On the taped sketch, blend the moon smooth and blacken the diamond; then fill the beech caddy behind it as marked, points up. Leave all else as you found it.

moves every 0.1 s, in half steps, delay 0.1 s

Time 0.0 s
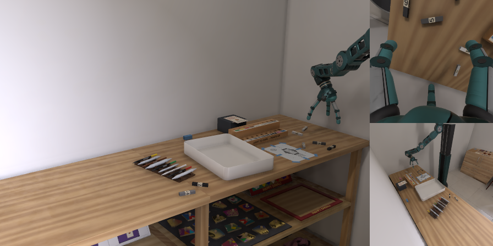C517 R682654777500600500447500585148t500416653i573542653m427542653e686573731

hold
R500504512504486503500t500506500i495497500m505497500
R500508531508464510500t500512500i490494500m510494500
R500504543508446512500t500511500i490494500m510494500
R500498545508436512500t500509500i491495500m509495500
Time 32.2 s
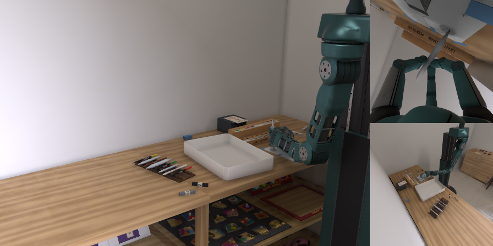C517 R608666740481529594402500480005t500481653i506503647m494503647e622641619

R506502509
R500502510
R495502507
R491502502
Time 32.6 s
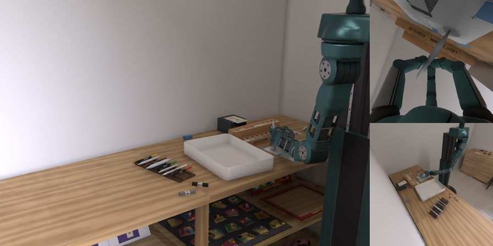C517 R608666742481529594402500480005t500481653i506503647m494503647e621641621

R492502500
R494504497
R495502493
R500502492
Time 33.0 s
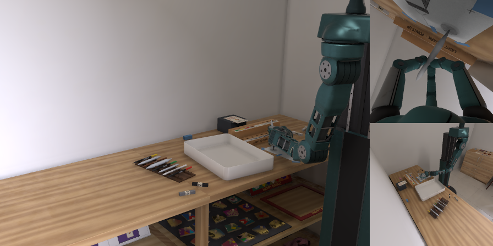C517 R607666741481529594402500480005t500481653i506503647m494503647e621641621

R503504493
R507504495
R507504497
R506504499
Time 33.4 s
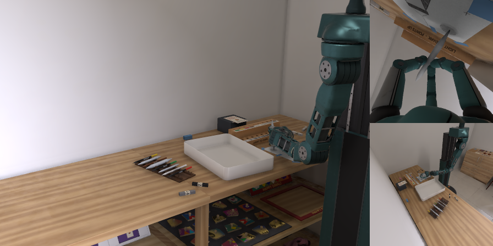C517 R608666740481529594402500480005t500481653i506503647m494503647e621641620

R504504501
R502504502
R499502504
R500494502
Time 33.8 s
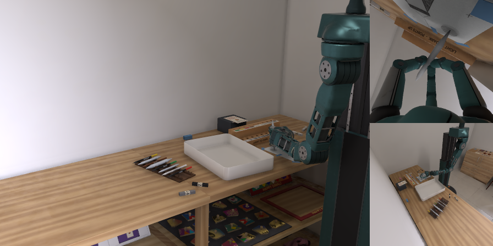C517 R608666741481529594402500480005t500481653i506503647m494503647e621641621

R500486500
R500476498
R500470500
R500472500
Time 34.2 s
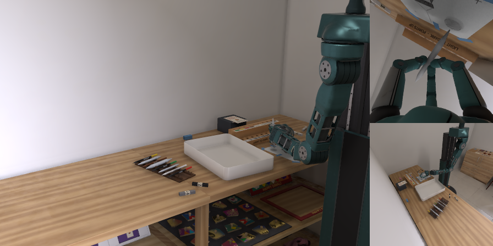C517 R608662741481529594402499480005t500481653i506503647m494503647e621641620

R500478500
R500486500
R500494500
hold
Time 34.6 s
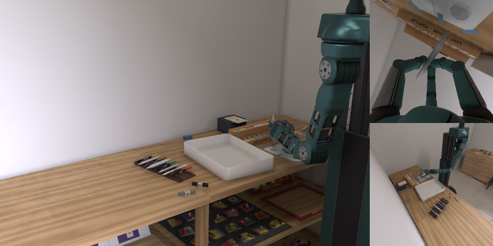C517 R608658741481529594402499480005t500481653i506503647m494503647e621641620

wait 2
R499512504506498501500
R499524506512498502500
R499530508514500503500
R497528507514500503500
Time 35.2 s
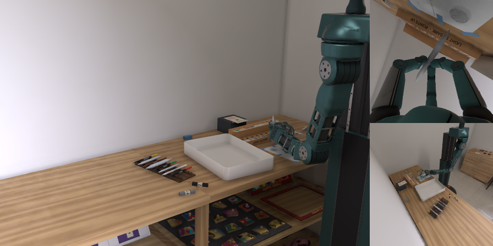C517 R608662742480524595402500479005t500481653i506503647m494503647e621641621

R497522504
R500512500
R500506500
hold
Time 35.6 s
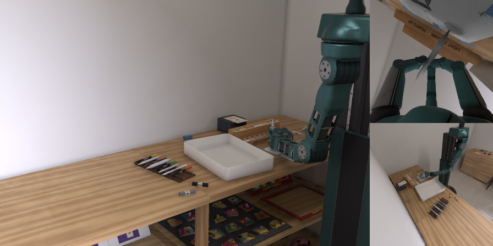C517 R608665743479519596402500479005t500481653i506503647m494503647e621640622

hold
R498504498
hold
R505504497
